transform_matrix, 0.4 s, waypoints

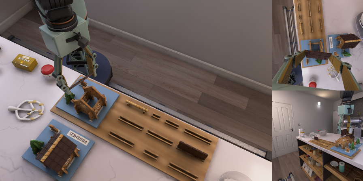R 740 231 210, 14 1 -99, 70 -70 9, 110. Base. Camera 1246 427 892, -55 2 -84, 4 100 0
matrix: 0.697 0.704 0.137 0.740 0.709 -0.705 0.010 0.231 0.104 0.090 -0.991 0.210; gripper: 0.110
base: 0.000 0.000 0.000

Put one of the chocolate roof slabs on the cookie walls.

matrix: 0.539 0.842 0.006 0.734 0.842 -0.539 -0.008 0.216 -0.004 0.010 -1.000 0.175; gripper: 0.108
